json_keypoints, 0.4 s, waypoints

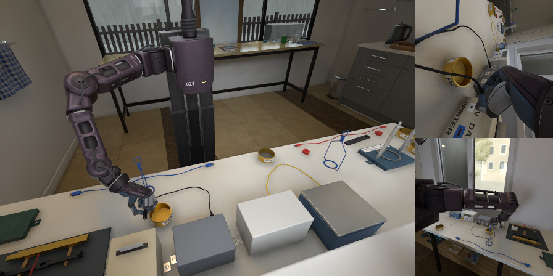R 546 -276 89, 56 1 -83, -2 100 0, 2, tips 15 28 91, 15 48 92, 5 37 54, -9 36 48, -18 35 43. Base. Camera 926 -157 616, -79 19 -58, 26 97 -4
{"arm": {"points": [479.0, -278.0, 188.6, 546.2, -287.4, 89.0, 545.7, -265.2, 89.1], "thumb": [14.6, 27.6, 90.6], "index": [15.3, 47.6, 92.0], "middle": [5.3, 37.1, 53.9], "ring": [-8.7, 35.9, 48.1], "little": [-18.0, 35.2, 43.5]}, "base": [0.0, 0.0, 0.000]}

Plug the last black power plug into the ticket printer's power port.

{"arm": {"points": [492.9, -278.4, 150.6, 559.2, -287.0, 50.5, 558.8, -267.0, 50.5], "thumb": [15.0, 30.6, 89.5], "index": [16.3, 43.6, 90.0], "middle": [5.2, 37.1, 54.1], "ring": [-8.7, 34.9, 49.3], "little": [-18.0, 34.2, 44.5]}, "base": [0.0, 0.1, 0.000]}
